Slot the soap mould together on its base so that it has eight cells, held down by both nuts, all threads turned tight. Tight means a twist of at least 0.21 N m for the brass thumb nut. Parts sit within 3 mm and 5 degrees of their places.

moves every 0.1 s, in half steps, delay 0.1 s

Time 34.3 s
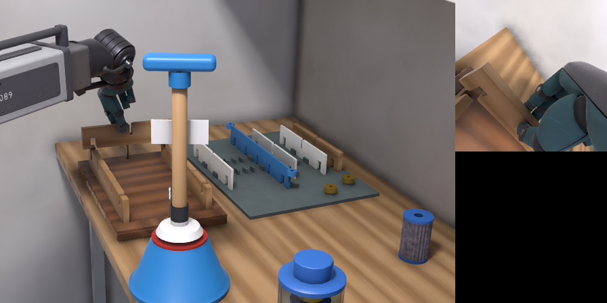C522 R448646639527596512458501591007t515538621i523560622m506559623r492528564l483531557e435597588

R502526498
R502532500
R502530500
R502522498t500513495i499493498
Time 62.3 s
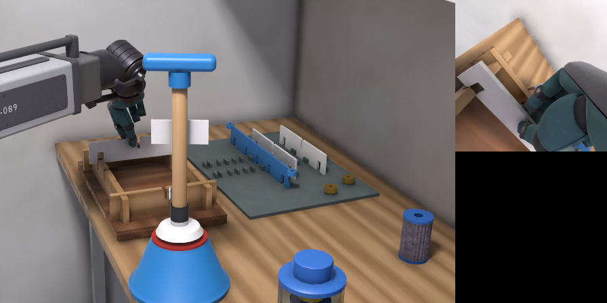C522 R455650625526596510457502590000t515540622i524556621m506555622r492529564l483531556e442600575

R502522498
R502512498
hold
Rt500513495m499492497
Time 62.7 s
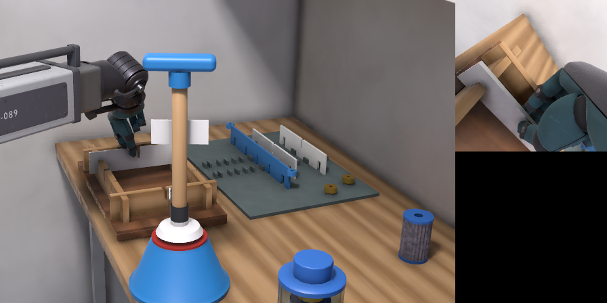C522 R455654625526596510458502591000t515540622i524556621m506555622r492529564l483531556e442603575

hold
R502500500
R502504500
R502508500
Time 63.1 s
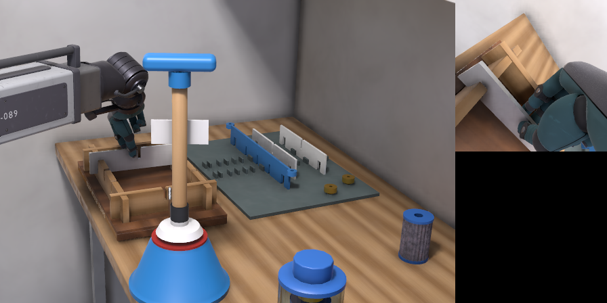C522 R455654625526596510458502591000t515540622i524556621m505555623r492529564l483531556e442603576

R502514498500500498500
R500518498
R500516498
R502512500t500510496i499495498m500493496r500500499
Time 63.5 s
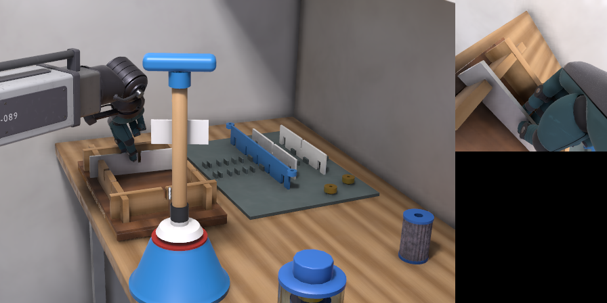C522 R455658625527596510458502591000t515540622i524556621m505555623r492529564l483531556e442606575

Rt500503499i500498500m500498499
Rt500499500i500501500m500501500r499500500
Rr499500500
Rt500499500i500501500m500501500r500500499
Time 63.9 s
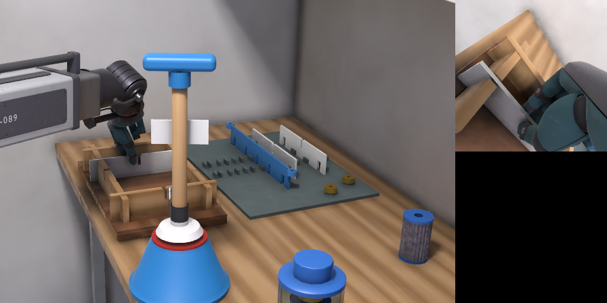C522 R455658625527596510458502591002t515539622i524556621m506555623r492529564l483531556e442606576

R502502498i500502500m500501500r500500499
Rt500497500i500504500m500504500
Ri500504500
Rt500496500i500503500m500504500r500500502l500500502
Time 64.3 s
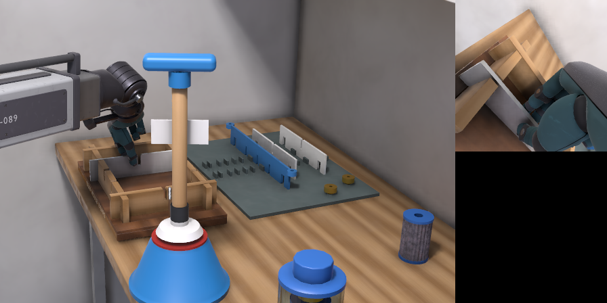C522 R455659625527596510458502591007t515536622i524559622m506558623r492529564l483530556e442607576

Ri500503500m500504500r500501506l500500505
Ri500503500l500501510
Rr499502510l500501507
R502496500m501500500
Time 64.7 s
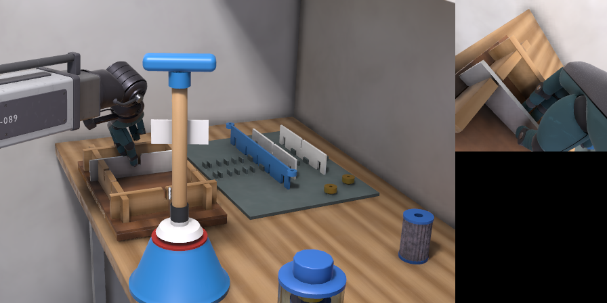C522 R455659625527596510458502591014t515533622i524563622m506563623r492529570l482531563e442607576

R502480500r499501506l500500505
R506462501500502500500i500499500r500501503l500501506
R524448505501512504500
R545442514503522508500l500501502
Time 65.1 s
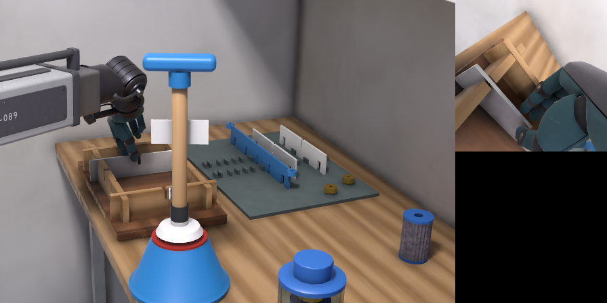C522 R455655625527596510458502591015t515533622i524563622m507562623r491531577l482531568e442604576

R564456523505530511500l500501501
R575474526507534511500t500498500i500501500m500502500
R577488527506534513500
R573494526506534513500
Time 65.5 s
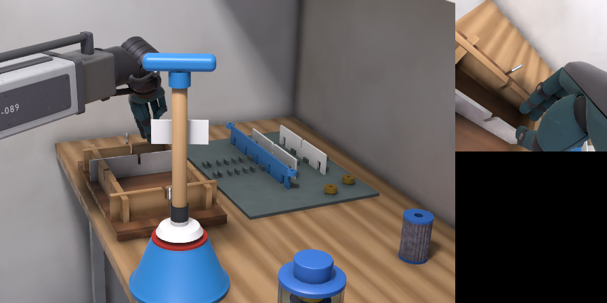C522 R468646630521598508479497598016t515532622i524563622m507563623r491531578l482532570e453597580

R569498526506536513500
R566498523507536511500
R564500521507536511500
R562500520507536511500
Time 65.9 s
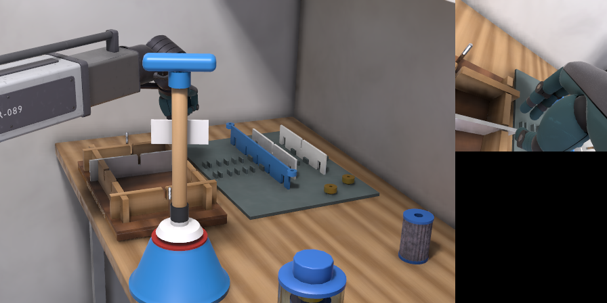C522 R480645635514599507502492600018t514531622i524564622m507564623r491531578l482532570e460597584

R562498522504536513500
R562498522504536513500
R562498520507536511500
R560500518507536511500
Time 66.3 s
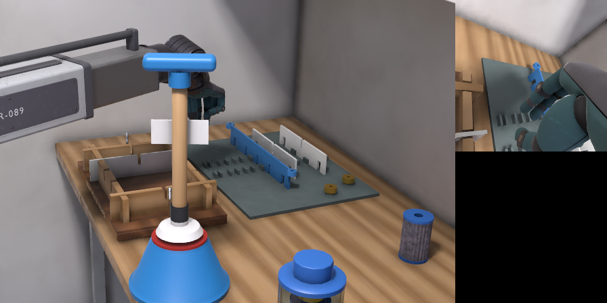C522 R493645639506599508528491595018t514531622i524564622m507564623r491531578l482532570e468598589

R560500518507536511500
R562500520506534513500
R562500520506534513500
R562500520505536511500
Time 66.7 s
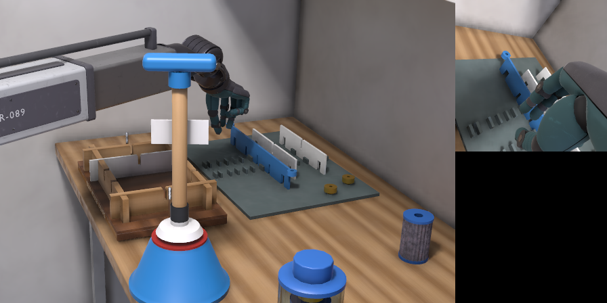C522 R505645644500599512552490585018t514531622i524564622m507564623r491531578l482532570e476598594

R564500521505536511500
R567500523507536511500
R571504524506536513500
R571510524504536513500
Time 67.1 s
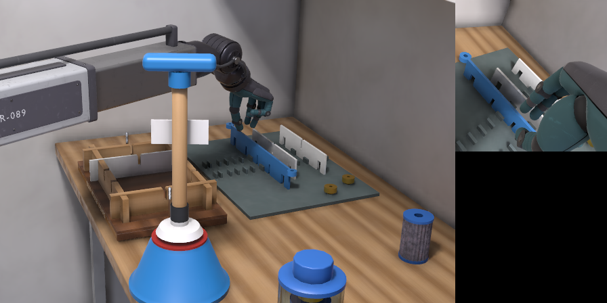C522 R520646649494598517575494566018t514531622i524564622m507564623r491531578l482532570e488598603

R569520524505532511500
R562528520505530509500
R543534514505522507500
R525532507503516505500
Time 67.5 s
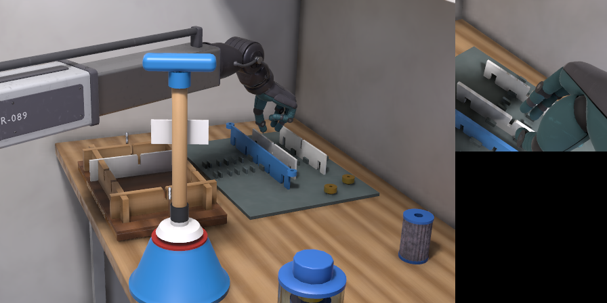C522 R532650654490597521587498549018t514531622i524564622m507564623r491531578l482532570e496601608

R510520501
hold
R500500498500500500500
hold
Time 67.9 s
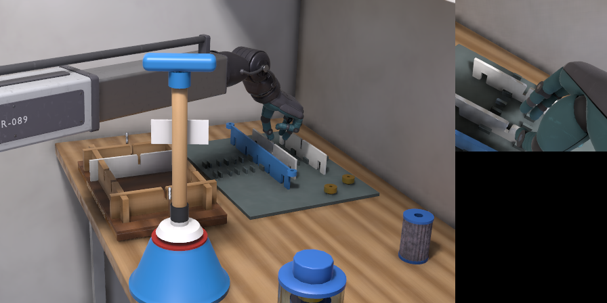C522 R535654655489597523590500543018t514531622i524564622m507564623r491531578l482532570e498605610

R500500498
R500508498
R501516496
R503526496
R503532496
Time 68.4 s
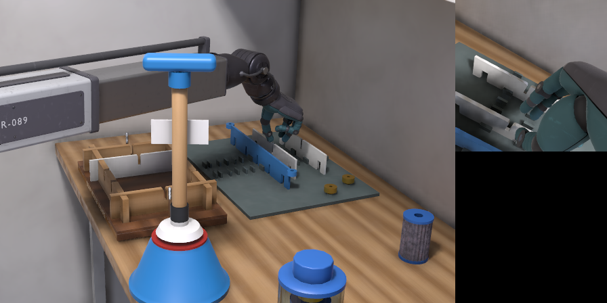C522 R535656655489597523590500543018t514531622i524564622m507564623r491531578l482532570e498607610

R502530498
R500524498
R500512498
hold
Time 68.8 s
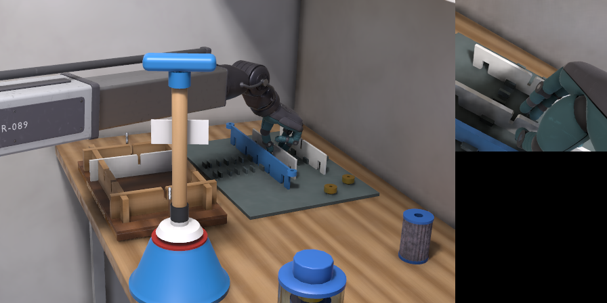C522 R535662654489597523590500543018t514531622i524564622m507564623r491531578l482532570e499612610

hold
Rt501504500i500499500m500496500
Rt501506500i500498500m500495500
R502500498m500495500
Rt500504500i500498500m500495500
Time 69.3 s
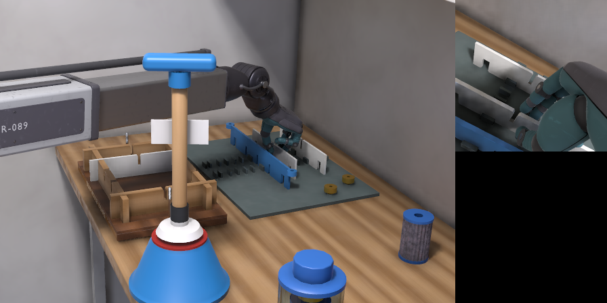C522 R535663654489597523590500543013t515534622i524563623m507561623r491531578l482532570e498612610

Rt500504500i500498500m500495500
Rt500504500i500498500m500495500
Rt500504500i500497500m500495500
Rt500499499i500496499m500500499
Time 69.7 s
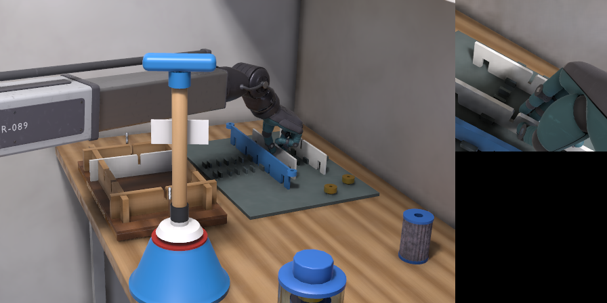C522 R535663654489597523590500543005t515538622i524560622m507556623r491531578l482532570e499612610

Rt500499499i500495499
Ri500496499
Ri500497499
Rt500501500i500499500
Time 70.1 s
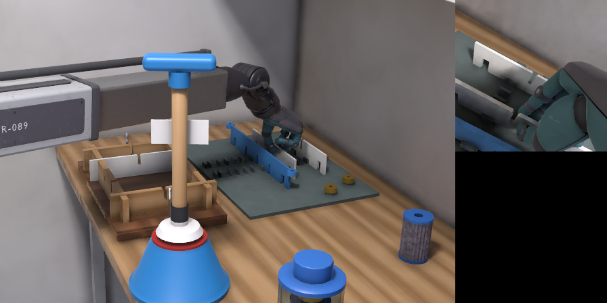C522 R535663654489597523590500543004t515537622i524556621m507556623r491531578l482532570e499612610

Rt501507498i499498500m499497499r500500498
Rt501513495i499496499m499495498r500499496l501499496
Rt502515494i498493498m499493497
Rr500499496l502499496
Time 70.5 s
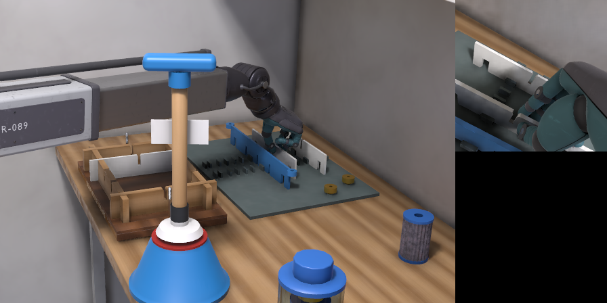C522 R535663654489597523590500543002t515539622i524555621m506556622r491531577l482532569e499612610

R500488498m500493497r500499496l502500496
R500468498r500499496l501500496
R498442498500504502500r500499496l501499496
R497416495500508502500t501514494r500499496l500499496
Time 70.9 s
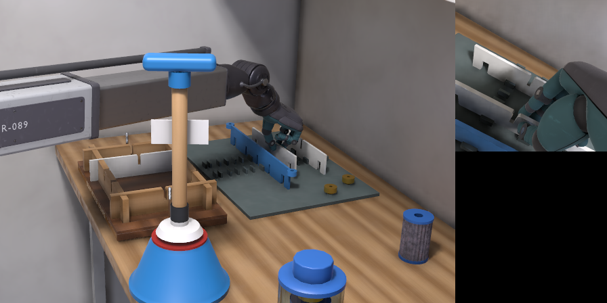C522 R535660654489597523590500543000t515539621i523554621m507555622r492530573l483531563e498610610

R484408488500516500500r500499496l500500496
R459422474500528500500
R440444464500538500500r500499496l500500498
R433466457500540500500r500500496
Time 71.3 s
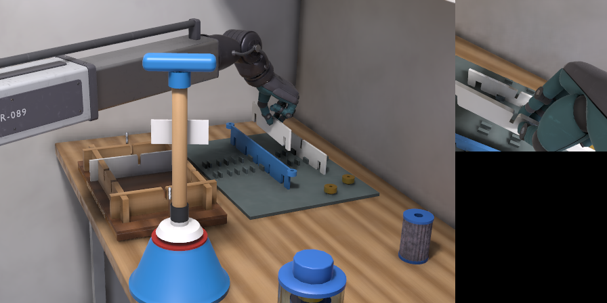C522 R531643652492597524595500532000t515539621i523554621m507555622r492529568l483531559e492595609

R433484457500540500500
R435494459500540500500
R437498461500540500500r500500497
R438500463500540500500
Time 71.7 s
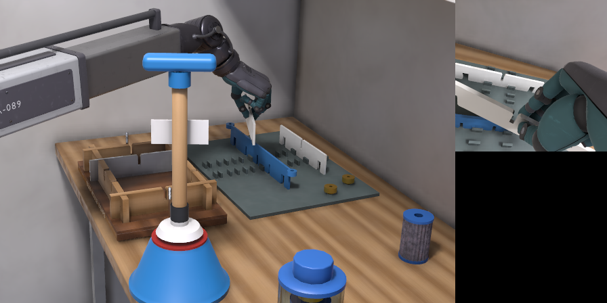C522 R515638643500597526600500500000t515539621i523554621m507555622r492529566l483531557e470591606

R440500464500540500500
R442502464500540500500
R442502464498540502500
R442502464498542502500
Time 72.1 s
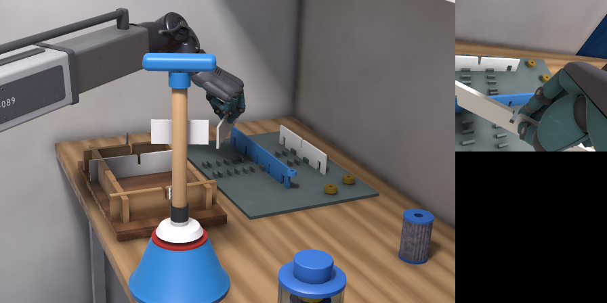C522 R503638636508596526596500472000t515539621i523554621m507555622r492528564l483530557e456592606

R442502466500542502500
R442502466500540502500
R442502464500540502500
R440502464498540500500
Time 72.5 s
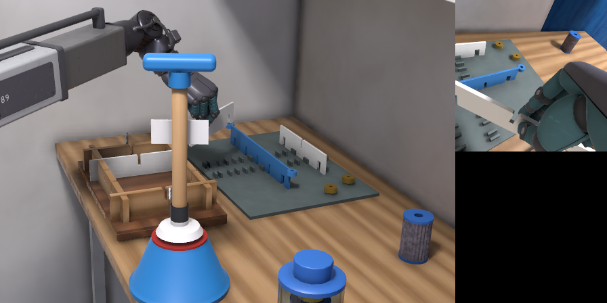C522 R492638629514596523586500448000t515539621i523554621m507555622r492528564l483530557e447592607

R438502463498540500500
R436502463500540502500
R435504461500540502500
R431506458500540502500
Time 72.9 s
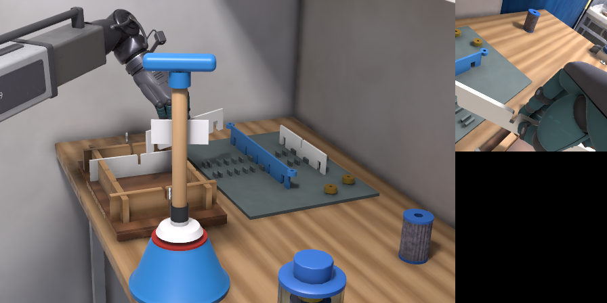C522 R479638622520596518568500426000t515539621i523554621m507555622r492528564l483530557e437592608

R431510458498538502500
R435516461498534502500
R448522469500526502500
R468528480499518504500
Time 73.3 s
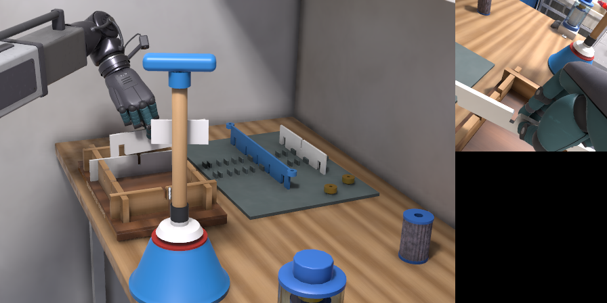C522 R465640614524596512546500411000t515539621i523554621m507555622r492528564l483530557e428593607

R487524490499510504500
hold
R500504498
hold
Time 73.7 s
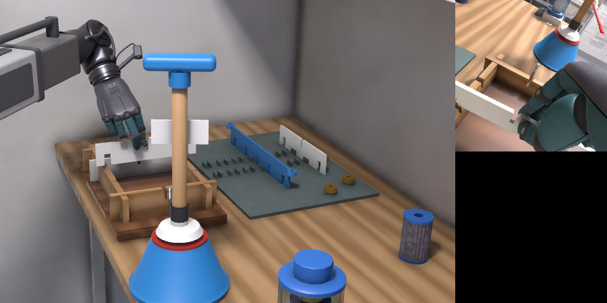C522 R461644611524597510538500407000t515539621i523554621m507555622r492528564l483530557e426597606

hold
hold
R502510498
R502520498500502500500
R502534498
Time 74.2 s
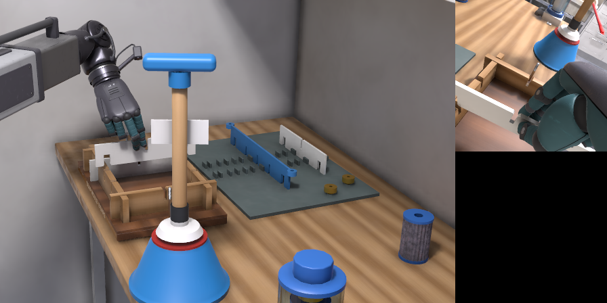C522 R460646611524597510538500407000t515539621i523554621m507555622r492528564l483530557e425598606

R502542498
R502538498
R502528500
R502516498
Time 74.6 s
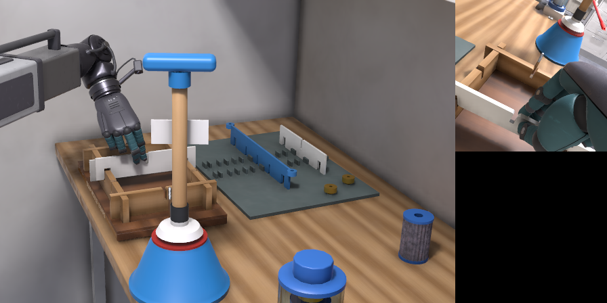C522 R460653611524597510537500407000t515539621i523554621m507555622r492528564l483530557e426605607

hold
hold
hold
R502502500
R502508500
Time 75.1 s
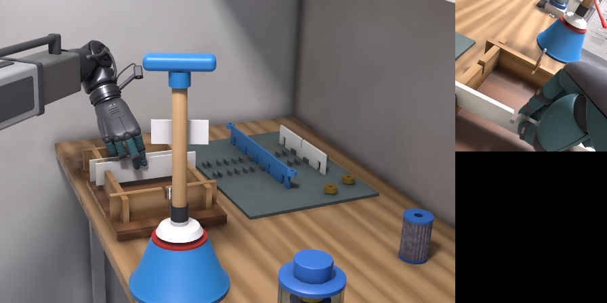C522 R460655611524597510537500407000t515539621i523554621m507555622r492528564l483530557e426605606

R502514498
R502518498
R502518498
R502514498t501510497i500496499m499494498l501500500
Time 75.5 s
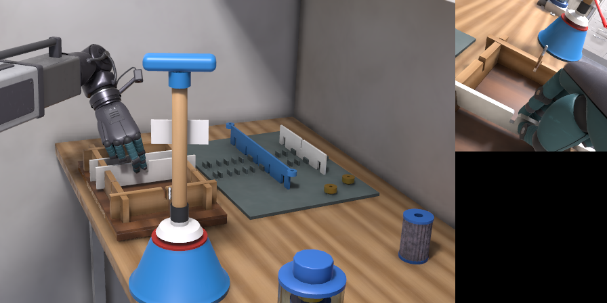C522 R460657611524597510537500407000t515539621i523554621m507555622r492528564l483530557e426608607

Rt500503499i500499500m500498499r500500499l501500500
Rt500499500i500501500m500501500r500500501l500500501
Rr500500501l500500501
Rm500501500r499500500
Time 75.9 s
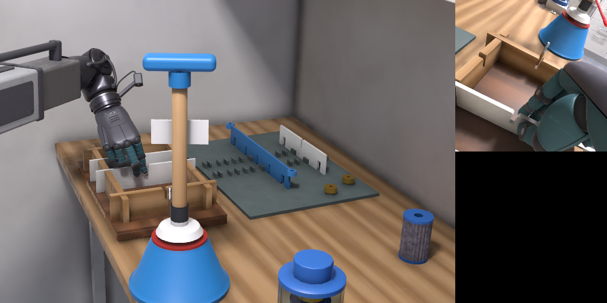C522 R460659611524597510537500407003t515538622i524555621m507556622r492528565l483530557e426609606

Rt500499500i500501501m500501500r500500499
Rt500497500i500503501m500504500
Rt500495500i500507502m500505500r500500503l500500502
Rm500505500r500501506l500500505
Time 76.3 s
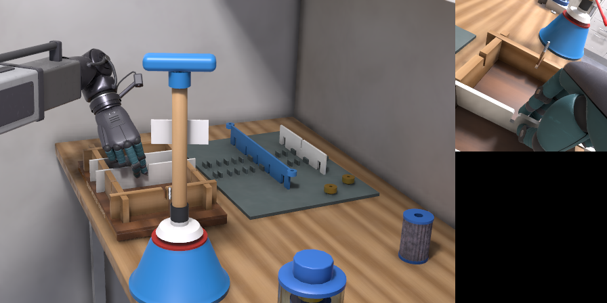C522 R460659611524597510537500407007t515536622i523557622m507558622r492528565l483530557e426609606

Rt500498500l500501510
R502496500r499502508l500501507
R502480500r499502507l500501505
R504460501500498500500
